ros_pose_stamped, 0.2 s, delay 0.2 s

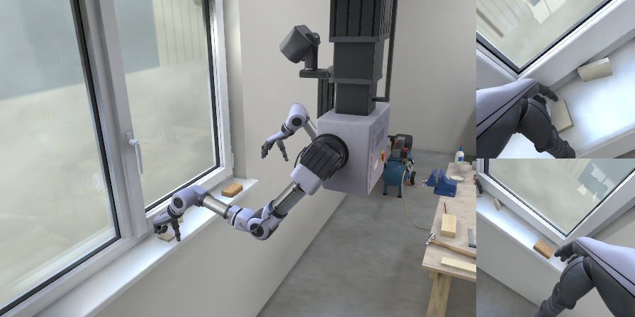R 422 -240 221, 0 0 -100, 100 0 0, 96, tips 15 -12 123, 26 105 124, 5 106 125, -16 106 122, -40 102 103. L 663 274 19, 3 1 -100, -100 -7 -3, 62, tips 15 6 124, 25 -98 126, 5 -44 74, -11 -40 66, -27 -37 59. Base. Camera -338 1302 875, 49 -79 -36, -86 -51 -5
right_pose: {position: {x: 0.4218, y: -0.2399, z: 0.2210}, orientation: {x: 0.707, y: 0.707, z: 0.000, w: 0.000}}
right_gripper: {position: 0.0960}
right_thumb: {thumb_x: 0.0150, thumb_y: -0.0120, thumb_z: 0.1231}
right_index: {index_x: 0.0259, index_y: 0.1054, index_z: 0.1244}
right_middle: {middle_x: 0.0050, middle_y: 0.1063, middle_z: 0.1253}
right_ring: {ring_x: -0.0161, ring_y: 0.1062, ring_z: 0.1217}
right_little: {little_x: -0.0397, little_y: 0.1020, little_z: 0.1032}
left_pose: {position: {x: 0.6634, y: 0.2744, z: 0.0194}, orientation: {x: -0.733, y: 0.680, z: -0.010, w: 0.014}}
left_gripper: {position: 0.0619}
left_thumb: {thumb_x: 0.0148, thumb_y: 0.0060, thumb_z: 0.1244}
left_index: {index_x: 0.0252, index_y: -0.0980, index_z: 0.1259}
left_middle: {middle_x: 0.0050, middle_y: -0.0437, middle_z: 0.0743}
left_ring: {ring_x: -0.0113, ring_y: -0.0403, ring_z: 0.0659}
left_little: {little_x: -0.0270, little_y: -0.0374, little_z: 0.0594}
base: {forward: 0.0000, left: 0.0000, turn_left: 0.000}

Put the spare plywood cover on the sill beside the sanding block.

right_pose: {position: {x: 0.4220, y: -0.2398, z: 0.2211}, orientation: {x: 0.707, y: 0.707, z: 0.000, w: 0.000}}
left_pose: {position: {x: 0.6633, y: 0.2745, z: 0.0159}, orientation: {x: -0.733, y: 0.680, z: -0.011, w: 0.014}}
left_gripper: {position: 0.0586}
left_thumb: {thumb_x: 0.0148, thumb_y: 0.0025, thumb_z: 0.1244}
left_index: {index_x: 0.0247, index_y: -0.0950, index_z: 0.1259}
left_middle: {middle_x: 0.0050, middle_y: -0.0437, middle_z: 0.0744}
left_ring: {ring_x: -0.0116, ring_y: -0.0407, ring_z: 0.0651}
left_little: {little_x: -0.0273, little_y: -0.0373, little_z: 0.0594}
